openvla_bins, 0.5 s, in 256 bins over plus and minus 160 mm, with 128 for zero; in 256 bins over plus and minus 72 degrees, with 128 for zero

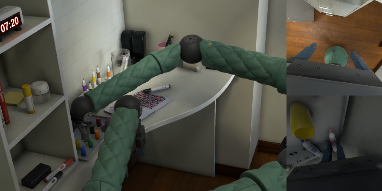R -359 194 1740, -62 71 34, -23 24 -94, 15. L -32 223 1462, 7 87 49, 44 -46 77, 110. Base. Camera 1768, -7 -87 -49

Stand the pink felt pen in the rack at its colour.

137 80 126 113 147 139 0 128 128 128 128 128 128 255 128 128 128
